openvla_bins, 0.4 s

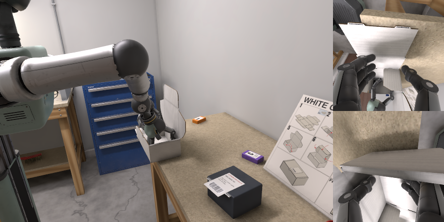R -4 153 1008, 41 77 49, -86 50 -7, 60, tips 0 -39 145, 23 36 145, 0 39 146, -23 38 147. L -84 74 1228, 27 94 -21, 94 -21 27, 59, tips 0 39 145, 23 -38 147, 0 -38 146, -23 -38 147. Base. Camera 1367, -7 -94 -33

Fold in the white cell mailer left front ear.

128 128 128 128 128 128 138 128 127 129 128 128 128 128 128 128 128 128 128 56 137 116 164 120 140 120 128 128 128 128 128 128 128 128 128 128 128 128 128 128 128
